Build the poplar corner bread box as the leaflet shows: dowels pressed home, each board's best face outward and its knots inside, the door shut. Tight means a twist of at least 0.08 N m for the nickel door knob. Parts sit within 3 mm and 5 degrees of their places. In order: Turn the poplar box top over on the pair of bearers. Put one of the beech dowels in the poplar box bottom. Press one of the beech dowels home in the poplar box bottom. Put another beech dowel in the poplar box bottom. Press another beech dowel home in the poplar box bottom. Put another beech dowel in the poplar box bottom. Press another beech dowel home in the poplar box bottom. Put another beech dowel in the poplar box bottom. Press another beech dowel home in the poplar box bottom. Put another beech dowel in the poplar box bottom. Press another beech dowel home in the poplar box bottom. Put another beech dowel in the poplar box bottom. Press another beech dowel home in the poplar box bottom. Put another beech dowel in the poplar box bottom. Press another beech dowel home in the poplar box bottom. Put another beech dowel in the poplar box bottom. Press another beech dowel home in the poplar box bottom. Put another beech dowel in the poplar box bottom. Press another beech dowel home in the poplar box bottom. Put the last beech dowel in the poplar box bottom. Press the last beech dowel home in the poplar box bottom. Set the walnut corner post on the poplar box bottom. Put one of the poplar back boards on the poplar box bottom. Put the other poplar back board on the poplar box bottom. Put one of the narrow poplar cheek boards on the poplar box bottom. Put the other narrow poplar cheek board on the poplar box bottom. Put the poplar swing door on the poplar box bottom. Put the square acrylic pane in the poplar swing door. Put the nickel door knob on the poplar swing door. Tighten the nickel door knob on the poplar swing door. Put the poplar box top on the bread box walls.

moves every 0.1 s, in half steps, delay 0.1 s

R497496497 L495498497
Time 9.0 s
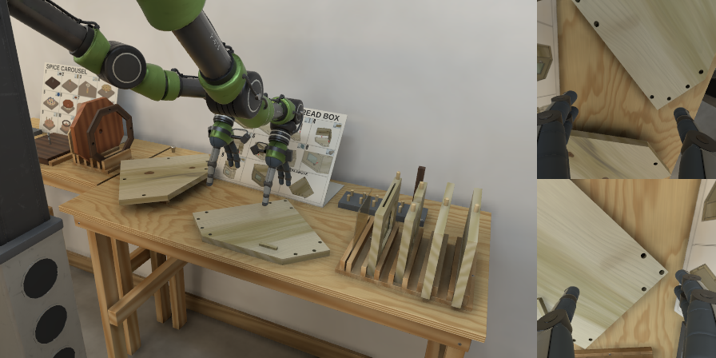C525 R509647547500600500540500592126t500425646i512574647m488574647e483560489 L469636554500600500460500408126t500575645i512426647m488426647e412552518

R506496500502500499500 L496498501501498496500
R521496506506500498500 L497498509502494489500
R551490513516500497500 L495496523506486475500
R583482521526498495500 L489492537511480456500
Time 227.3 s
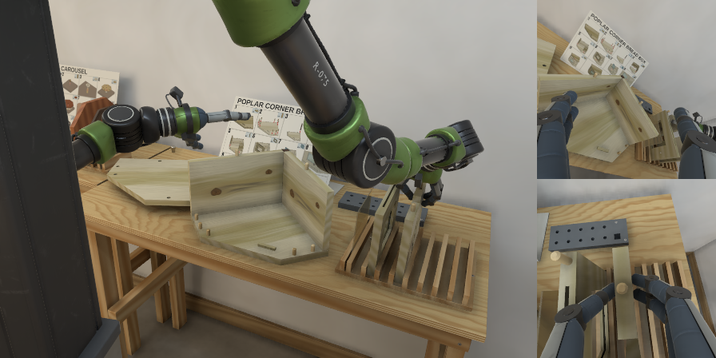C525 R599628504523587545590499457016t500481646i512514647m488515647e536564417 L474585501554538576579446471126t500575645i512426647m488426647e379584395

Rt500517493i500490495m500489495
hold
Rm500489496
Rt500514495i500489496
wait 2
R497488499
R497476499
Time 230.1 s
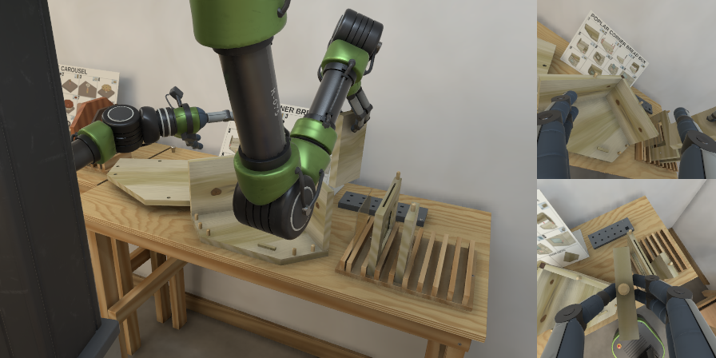C525 R545575490535588531567500426013t500483644i512514646m488514646e504581402 L474585501554538576579446471126t500575645i512426647m488426647e379584395

R394574485498532507500
R415594493499532503500
R439614500501532496500
R460628505501532491500
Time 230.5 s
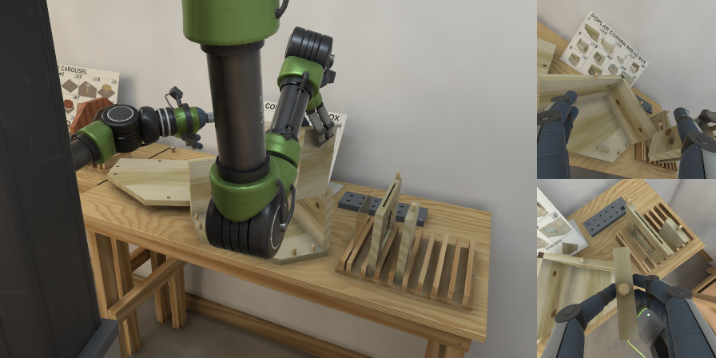C525 R528585488536590524554501416013t500483644i512514646m488514646e495583392 L473585501554538576579446471126t500575645i512426647m488426647e379584395

R477630508502528489500
R488622508502524489500
R494604506502516489500
R495586504502510493500
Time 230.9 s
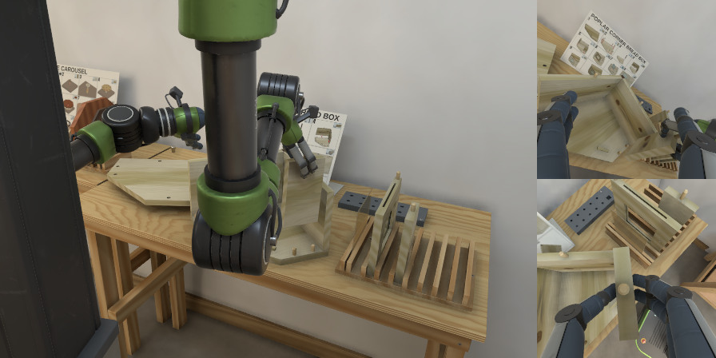C525 R523608490544588517538499407013t500483644i512514646m488514646e491584382 L474585501554538576579446471126t500575645i512426647m488426647e379584395

R496560501503506495500
R497540499
hold
hold
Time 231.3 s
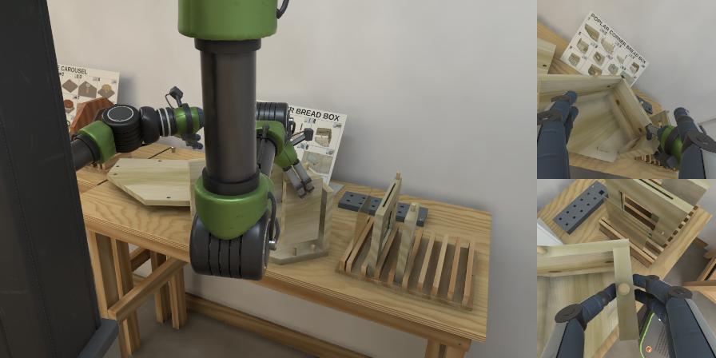C525 R523617490547587516535499406013t500483644i512514646m488514646e491584380 L474585501554538576579446471126t500575645i512426647m488426647e379584395

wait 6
R499498498
hold
hold
R502498499
R504500499
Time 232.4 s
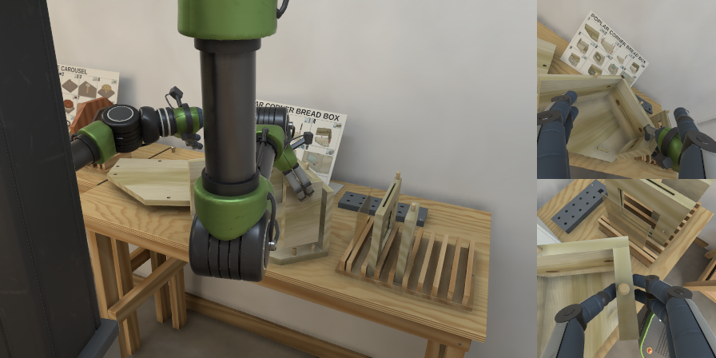C525 R523618490547587516534499406013t500483644i512514646m488514646e491584380 L474585501554538576579446471126t500575645i512426647m488426647e379584395

R506502500
R508504499500502500500
R509504501
R511504501
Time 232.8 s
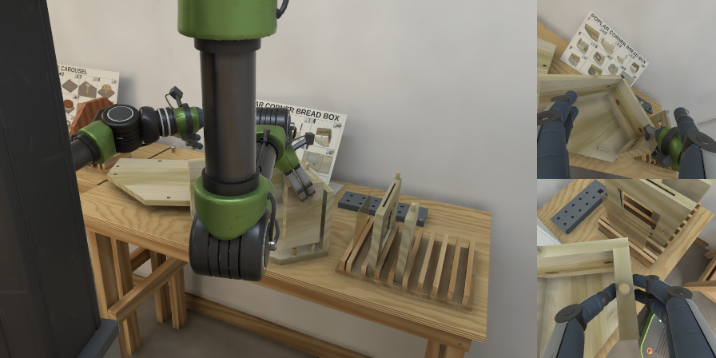C525 R524619490547587516534499406013t500483644i512514646m488514646e491584380 L474585501554538576579446471126t500575645i512426647m488426647e379584395

R509504501500502500500
R508504499
hold
hold
